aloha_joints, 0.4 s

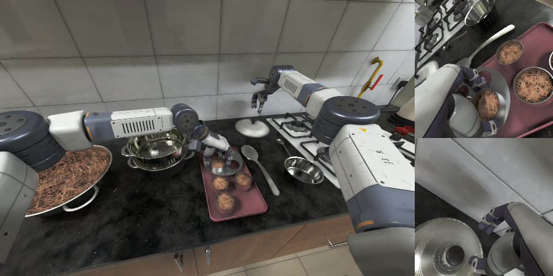R joints 101 31 -101 29 100 -59 -1, 786 -407 970, -1 0 -100, 100 -3 -1, 48, tips 15 16 124, 24 78 126, 6 79 125, -10 41 66, -21 39 59. L joints 101 15 -97 93 110 -49 -17, 481 -114 913, 1 0 -100, -2 100 0, 50, tips 15 -14 125, 24 -79 125, 7 -80 125, -10 -42 56, -22 -42 51. Torso joints 573. Base. Head -10 37. Camera 136 -15 1299, 79 -14 -60, -17 -98 0
[1.757, 0.267, -1.701, 1.617, 1.917, -0.859, -0.294, 0.52, 0.015, -0.014, 0.125, 0.024, -0.079, 0.125, 0.007, -0.080, 0.125, -0.010, -0.042, 0.056, -0.022, -0.042, 0.051, 1.770, 0.541, -1.769, 0.501, 1.744, -1.038, -0.017, 0.50, 0.015, 0.016, 0.124, 0.024, 0.078, 0.126, 0.006, 0.079, 0.125, -0.010, 0.041, 0.066, -0.021, 0.039, 0.059, 0.573, 0.000, 0.000, 0.000, -0.175, 0.647]

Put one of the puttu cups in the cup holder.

[1.772, 0.267, -1.686, 1.614, 1.930, -0.879, -0.292, 0.71, 0.015, -0.005, 0.125, 0.024, -0.088, 0.125, 0.007, -0.088, 0.125, -0.010, -0.042, 0.059, -0.021, -0.039, 0.054, 1.770, 0.542, -1.769, 0.501, 1.744, -1.038, -0.017, 0.50, 0.015, 0.016, 0.124, 0.023, 0.079, 0.126, 0.007, 0.079, 0.125, -0.010, 0.041, 0.066, -0.021, 0.039, 0.059, 0.573, 0.000, 0.000, 0.000, -0.175, 0.647]
